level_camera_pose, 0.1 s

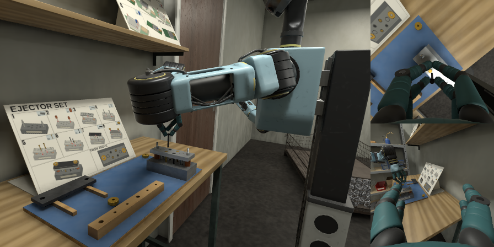R 108 69 1186, -82 7 -56, -56 -2 83, 112, tips 19 -66 131, 19 66 131, -19 66 131, -19 -66 131. L -59 192 784, -9 96 25, 94 0 34, 0, tips 19 7 130, 19 -7 130, -19 -12 132, -19 12 131. Base. Camera 1226, 1 20 98, 100 -4 0
R527517546418507444444498583112t500500500i500500500m500500500r500500500 L485548446491596525594500534000t500500500i500500500m500500500r500500500 B500500500

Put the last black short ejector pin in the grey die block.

R527517546418507444444497583112 L487550452493596526596500527000t500498500i500503499m500507498r500494498
